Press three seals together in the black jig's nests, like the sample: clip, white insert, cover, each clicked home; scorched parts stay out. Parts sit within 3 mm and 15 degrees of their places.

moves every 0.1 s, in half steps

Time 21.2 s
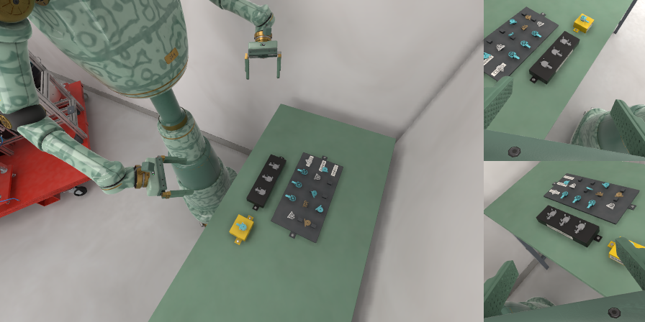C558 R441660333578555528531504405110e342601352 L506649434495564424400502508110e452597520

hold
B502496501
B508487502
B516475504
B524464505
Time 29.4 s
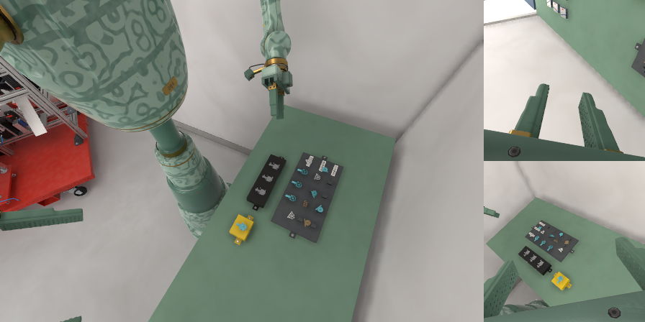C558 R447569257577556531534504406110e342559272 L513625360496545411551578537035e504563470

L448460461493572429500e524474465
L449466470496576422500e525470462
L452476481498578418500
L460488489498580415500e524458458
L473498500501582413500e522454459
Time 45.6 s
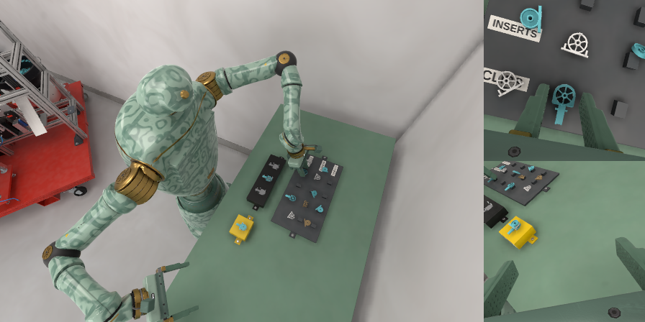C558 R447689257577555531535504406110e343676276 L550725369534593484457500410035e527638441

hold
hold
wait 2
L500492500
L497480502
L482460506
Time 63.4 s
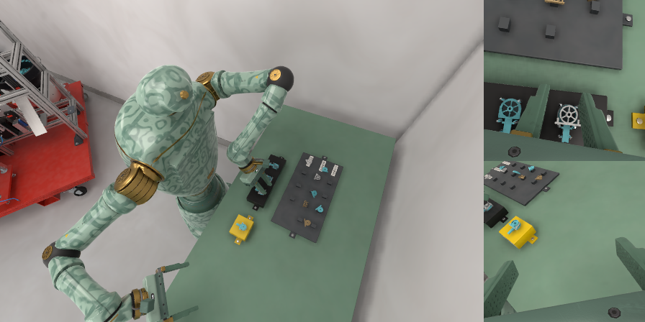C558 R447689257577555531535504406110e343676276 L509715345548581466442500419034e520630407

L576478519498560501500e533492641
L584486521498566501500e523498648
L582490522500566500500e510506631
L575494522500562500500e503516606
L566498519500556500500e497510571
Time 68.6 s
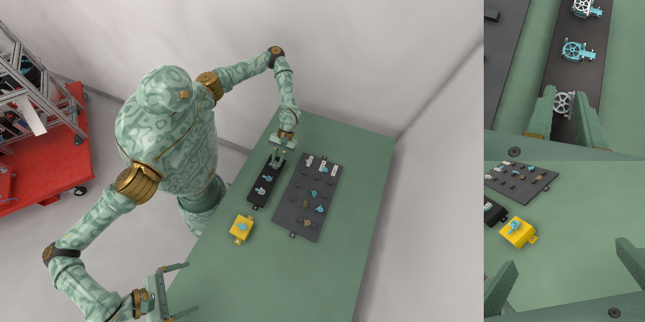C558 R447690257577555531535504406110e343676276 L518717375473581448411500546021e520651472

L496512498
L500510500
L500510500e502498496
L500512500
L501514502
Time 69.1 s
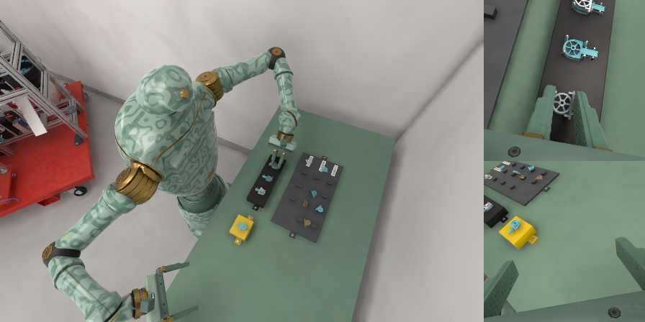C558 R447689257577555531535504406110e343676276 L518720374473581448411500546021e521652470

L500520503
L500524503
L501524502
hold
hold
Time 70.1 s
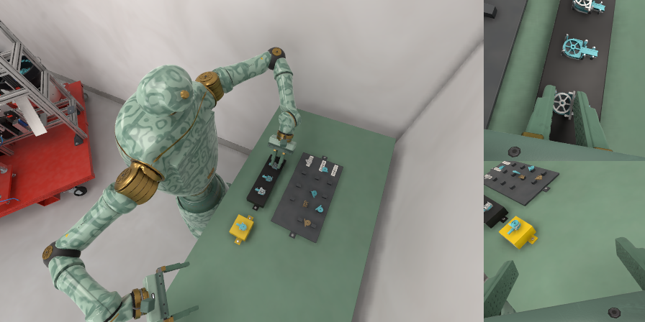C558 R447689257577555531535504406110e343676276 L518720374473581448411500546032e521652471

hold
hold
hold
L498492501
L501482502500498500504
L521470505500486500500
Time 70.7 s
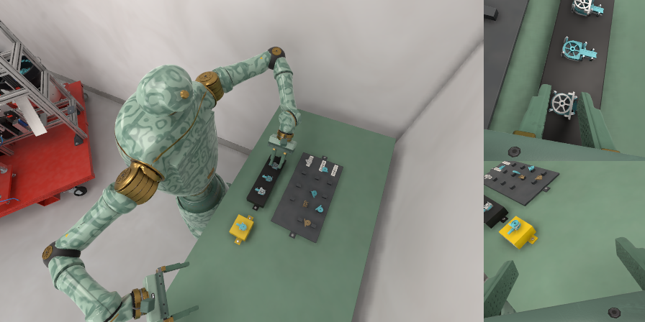C558 R447689257577555531535504406110e343676276 L518719374473581448411500545035e520651471

L543464508498474501500
L575466515496460501500
L603476520496450501500
L615494523496446501500e488498518
L614510521494446499500e496502505
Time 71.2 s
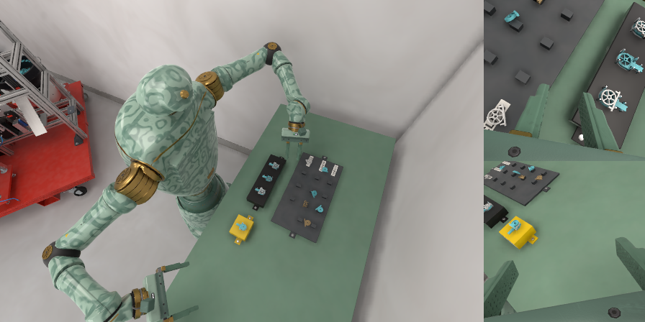C558 R447689257577555531535504406110e343676276 L536712378491579440401500515035e517650477

L600528519494450499500e500506500
L581538516496458498500e504514495
L553538511497468500500e505514494
L529530506499480498500
L511516502499490498500
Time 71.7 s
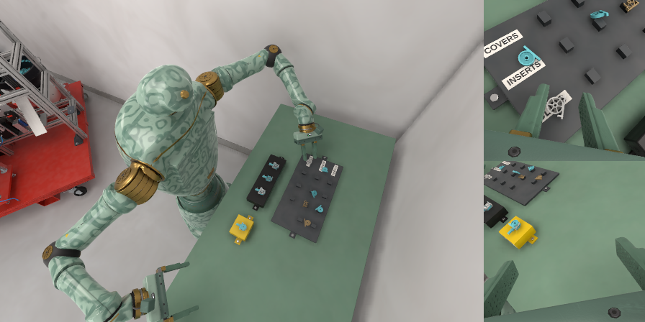C558 R447690257577555531534504406110e343676276 L557719382514577438403499477035e517652476

hold
hold
hold
L501522502
L504542502500498500500
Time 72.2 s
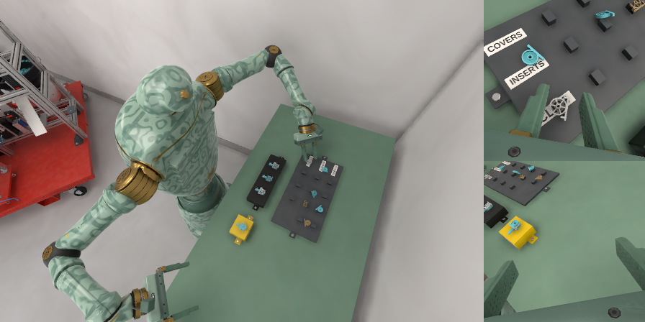C558 R447689257577555531535504406110e343676276 L558722382516577438403500475035e518653476

L504538502
L500518500
L498506501
L498502501502500499465
hold
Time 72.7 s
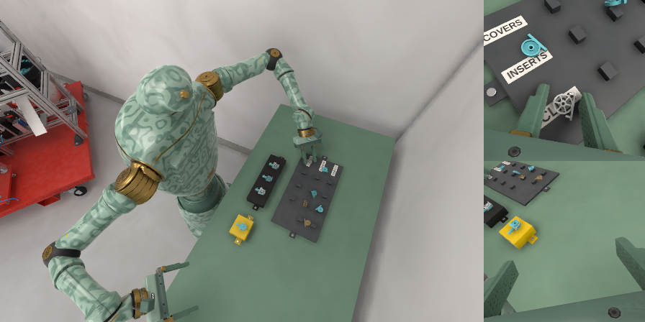C558 R447689257577555531535504406110e343676276 L559727382517576438404500474035e518655475

hold
hold
hold
L500494500500500500500
L499482498500502500500
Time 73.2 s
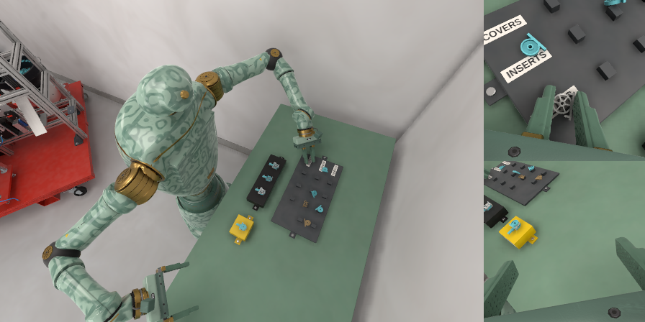C558 R447690257577555531535504406110e343676276 L559727382517577438403500474022e518655475

L485458493500514500500
L463442487500528500500
L427438474500542500500
L396446462500552500500
L380462453498554501500
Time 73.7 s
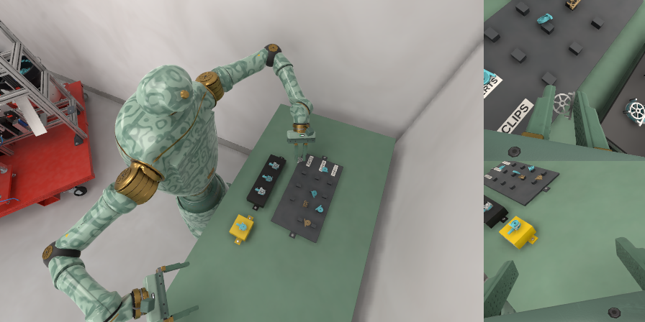C558 R447689257577555531535504406110e343676276 L542713376497577436400501506022e517651476

L373482454500556503500e516490471
L381500458501552502500e522494459
L393510461500548500500e523502456
L420514471498536501500e519508464
L448514483498522501500
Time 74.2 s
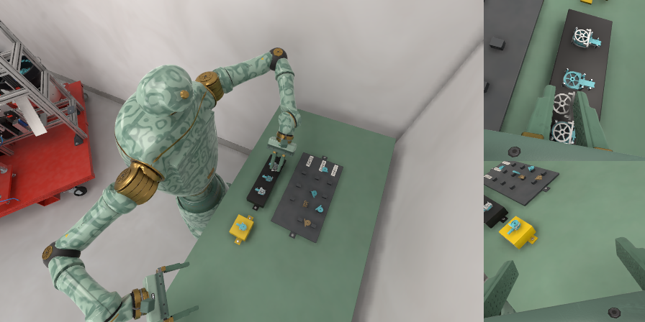C558 R447690257577555531535504406110e343676276 L515714366471577443411500545022e522651467

L476510495501510502500
hold
L500498500500500500500
hold
L498500497
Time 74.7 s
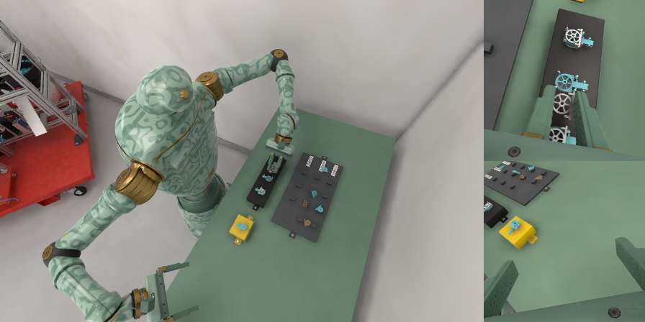C558 R447689257577555531535504406110e343676276 L514715366470577444412500547022e523651466

L489506481500498500500
L480510465500496500500
L480512465
L485512476
L493512490
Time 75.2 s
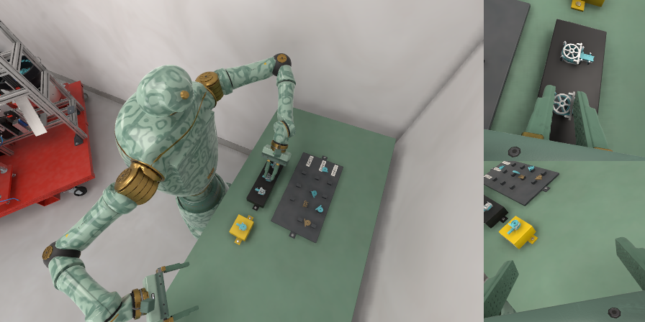C558 R447690257577555531535504406110e343676276 L510718359471577443411500546022e525652459

L499512498
L500510500
L500510500
L500512500
L501516502
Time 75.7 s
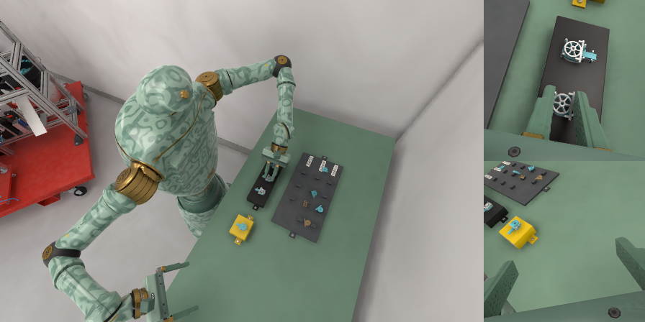C558 R447689257577555531535504406110e343676276 L510720358471577443411500546022e526653458

L501522502
L501526502
L501528502
hold
hold
L501512502
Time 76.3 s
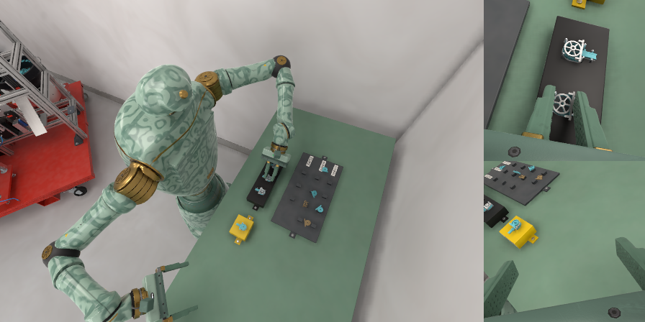C558 R446689257577555531535504406110e343676276 L510720358471576442411501546022e526654459

L501502502
L500500500
L500500500502500499510
L498500501500500500509
L500498500
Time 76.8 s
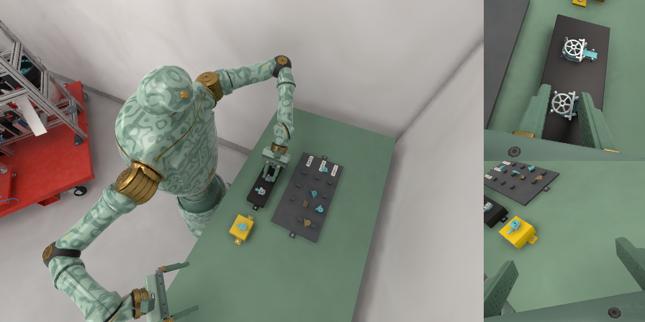C558 R447689257577555531535504406110e343676276 L510720358471577443411500546032e526654458

L500490500
L503480500500496500504
L518472494500484500500
L539468486500472500500e498472501
L568470475500456500500e500470490
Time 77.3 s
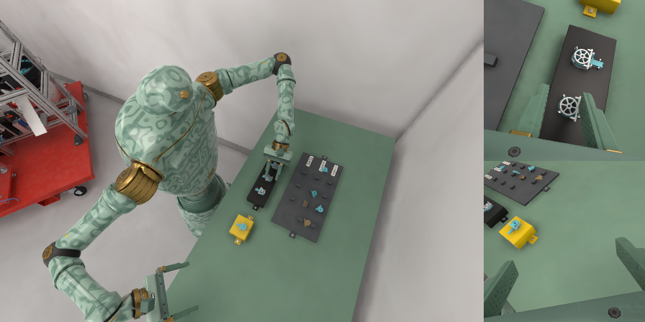C558 R447689257577555531535504406110e343676276 L514715357477577440407500536035e525650459

L591476469500446500500e503472483
L601486466497440500500
L606496466497438500500
L608506464499438498500
L604514467499438498500
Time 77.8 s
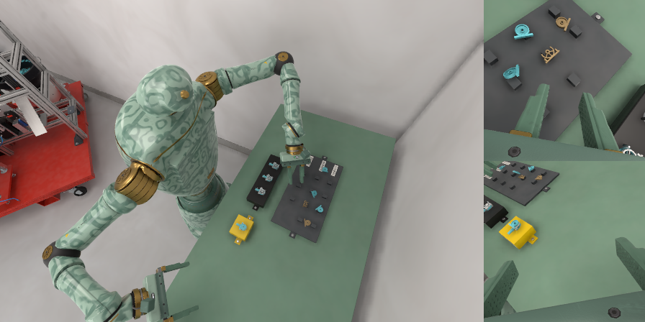C558 R447689257577555531534504406110e343676276 L540712348510576436401499484035e527646452

L591522472499442498500
L577530477499450498500
L554530483499464498500e506524461
L531524492499476498500
L513512498
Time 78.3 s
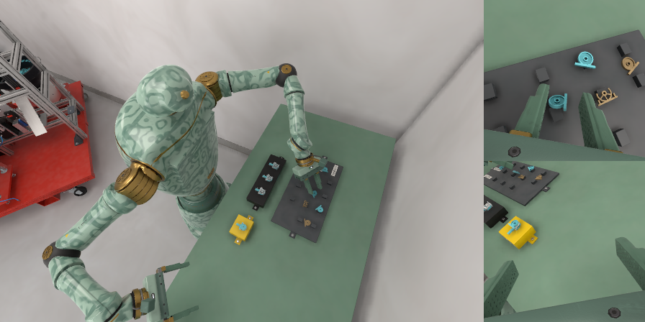C558 R447690257577556531534504406110e343676276 L557719343533576443414499449035e529652441

L503504500
hold
hold
L500502500506498505500
L501502502515498514500
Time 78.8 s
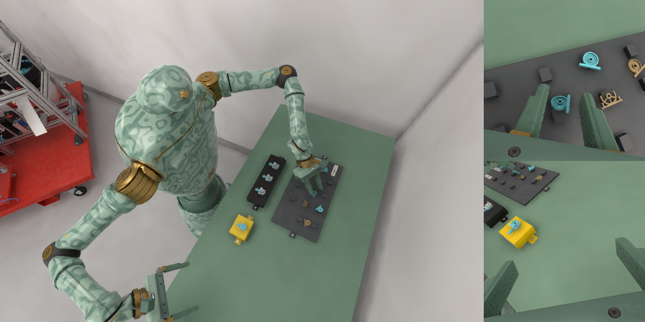C558 R447689257577555531535504406110e343676276 L558720343533578447416499446035e529652440

L504502499524498527500
L504502499533498535500
L503502498536498543500
L500502497538498546500
L499502498534498544500
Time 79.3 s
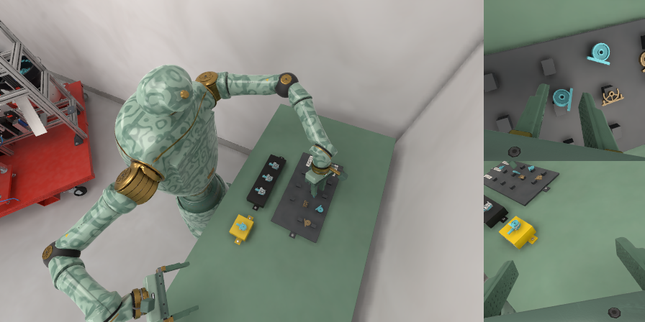C558 R447689257577556531534504406110e343676276 L559721342502597474420486442035e528648422

L500502497530498538500
L500502500523498528500
L500502500513498518500
L501500502
hold
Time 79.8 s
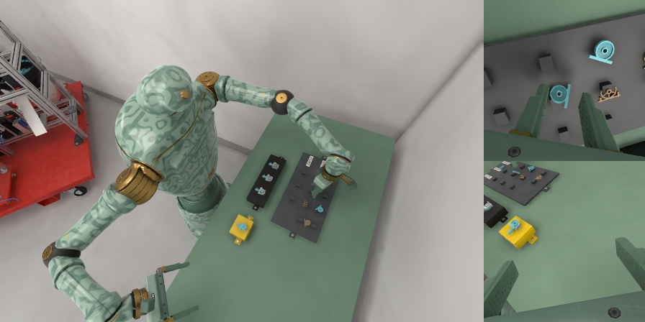C558 R447690257577555531535504406110e343676276 L559721341484598487424480439035e523653404

hold
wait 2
L502510499
L503522498
L502524499
L500520500
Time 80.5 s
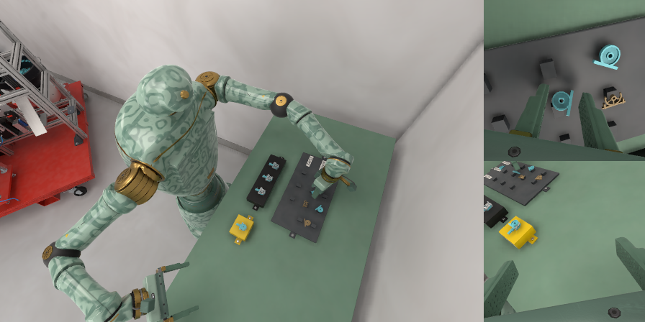C558 R447690257577555531535504406110e343676276 L559725341484598487424480438035e523655403

L497512502
L494508505
L495504504
L498502501500500500465
hold
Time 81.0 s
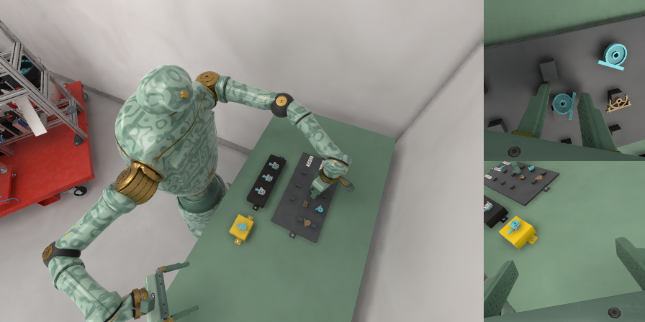C558 R447689257577555531535504406110e343676276 L559727342485598487424480438023e523656404

hold
hold
L498498501
L498490501
L500480503499502498500
L493468510495514494500
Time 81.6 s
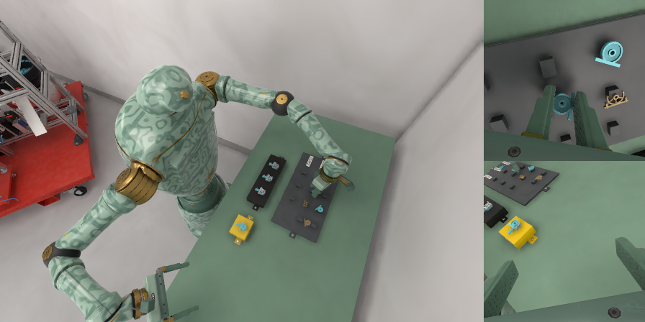C558 R447690257577555531535504406110e343676276 L558724342485598487422481440022e524655405

L480458520489526488500
L462454537483538483500
L450454551476544480500
L440462560472550481500
L434472565471552484500
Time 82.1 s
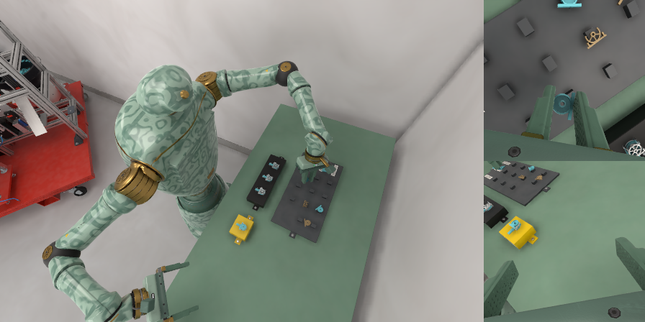C558 R447690257577555531535504406110e343676276 L547714354495596472403488477022e528643433

L431480569468554486500
L431486569466554490500
L431494572466554495500
L432500574466552497500
L440506568467548499500
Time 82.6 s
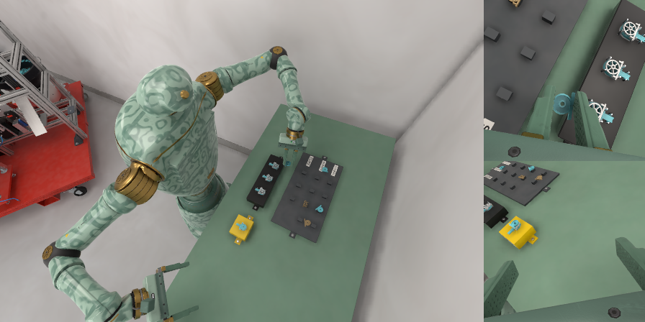C558 R447689257577555531535504406110e343676276 L529712372483584448404497526022e522649467

L448508557471544501500
L460510544478534504500
L475508528486522505500
L489506515
L496502505498504501500
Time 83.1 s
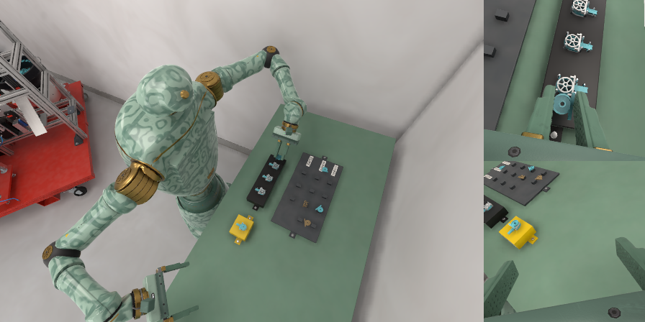C558 R447689257577555531535504406110e343676276 L522713381470576442412500547022e515655479

hold
L500500500
L499502498
L489506485500498500500
L481512470500496500500
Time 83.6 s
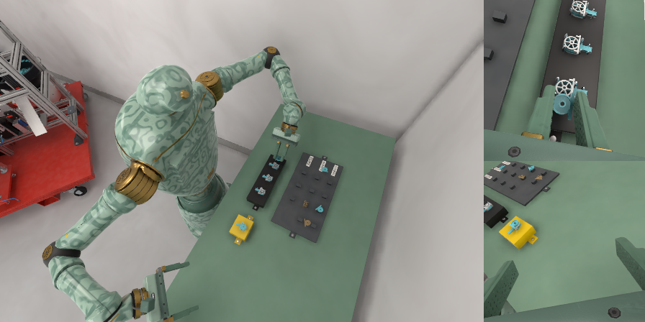C558 R447689257577555531535504406110e343676276 L520714379470575442412500547022e516656479

L479516468e515500477
L485516476e514496478
L492514489e508502487
L498512497
L500508500
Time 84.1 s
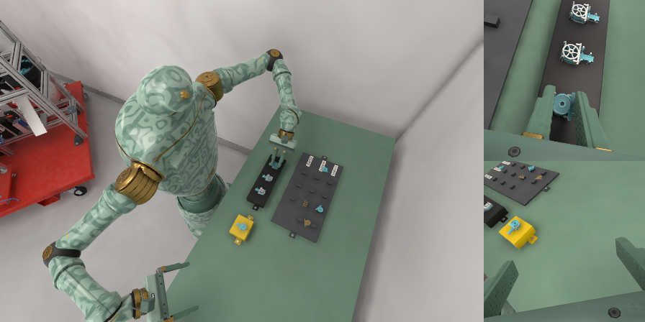C558 R447690257577555531535504406110e343676276 L518718374470575442411500546022e519656474

L498506501
L498510501
L500514503
L501520502
L501526502
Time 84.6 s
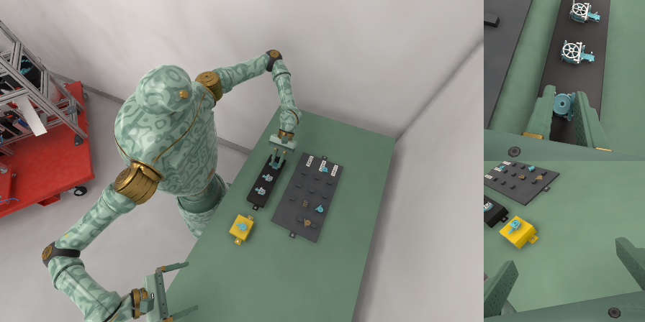C558 R446689257577555531535504406110e343676276 L518719374470575441411501546022e518657474

hold
L500528503
hold
hold
L500530503
L501532502
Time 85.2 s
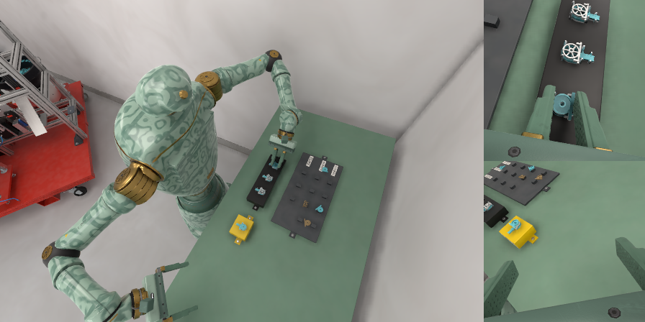C558 R446690257577555531535504406110e343676276 L518719374470574440411501546022e518658475

hold
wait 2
L500516503
L500504503
L500500503
L500500503502500499510
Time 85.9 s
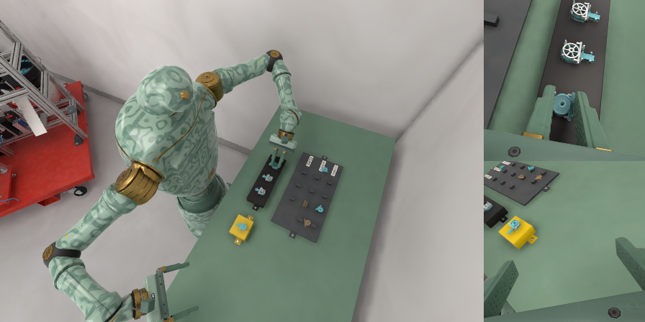C558 R447690257577555531535504406110e343676276 L518719374470575441411500546022e518657475

L500502500502500499509
hold
hold
L498498501
L498490501
